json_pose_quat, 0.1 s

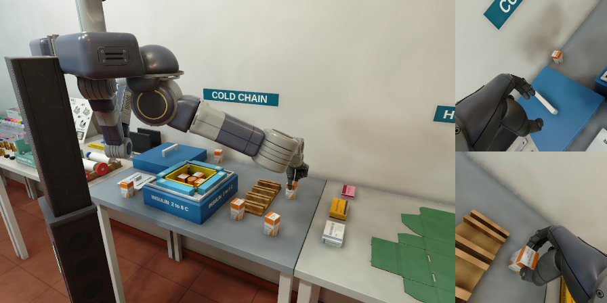R 639 -237 66, 0 1 -100, 94 33 1, 41, tips 15 19 124, 24 76 125, 6 75 125, -10 40 66, -21 39 59. L 383 389 252, 0 0 -100, -100 0 0, 48, tips 15 -15 124, 23 -78 125, 6 -78 125, -10 -40 66, -21 -39 60. Base. Camera -213 -775 589, 63 69 -36, 74 -68 0
{"right": {"position": [0.639, -0.237, 0.066], "rotation": [0.000, -0.578, -0.816, -0.004], "gripper": 0.041, "thumb": [0.015, 0.019, 0.124], "index": [0.024, 0.076, 0.125], "middle": [0.006, 0.075, 0.125], "ring": [-0.010, 0.040, 0.066], "little": [-0.021, 0.039, 0.059]}, "left": {"position": [0.383, 0.389, 0.252], "rotation": [0.001, 0.708, -0.707, 0.002], "gripper": 0.048, "thumb": [0.015, -0.015, 0.124], "index": [0.023, -0.078, 0.125], "middle": [0.006, -0.078, 0.125], "ring": [-0.010, -0.040, 0.066], "little": [-0.021, -0.039, 0.060]}, "base": [0.000, 0.000, 0.000]}

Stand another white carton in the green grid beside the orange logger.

{"right": {"gripper": 0.037, "thumb": [0.015, 0.022, 0.124], "index": [0.024, 0.072, 0.125], "middle": [0.006, 0.071, 0.125], "ring": [-0.010, 0.040, 0.065], "little": [-0.022, 0.039, 0.059]}, "left": {"rotation": [0.002, 0.708, -0.707, 0.002], "thumb": [0.015, -0.014, 0.124], "index": [0.023, -0.079, 0.125], "middle": [0.007, -0.078, 0.125], "ring": [-0.010, -0.040, 0.067], "little": [-0.021, -0.039, 0.059]}}
